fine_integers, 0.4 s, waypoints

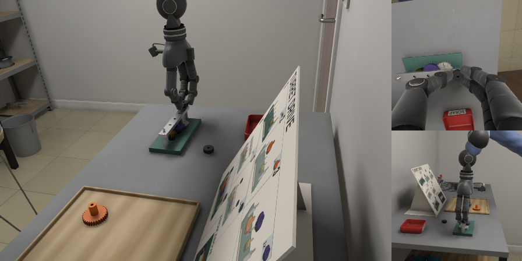R 759 81 904, 0 -1 -100, 48 87 0, 15, tips 0 -20 177, 15 17 178, -15 19 178. Base. Camera 796 -805 1282, -1 88 -48, 100 -4 -8
75946,8115,90423,7848,30368,-74,1490,0,-1963,17660,1517,1662,17752,-1517,1894,17847,0,0,0

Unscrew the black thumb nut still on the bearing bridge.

76145,8107,90423,-4247,31058,-97,0,0,-472,17062,1517,747,17445,-1517,689,17394,-90,-9,3
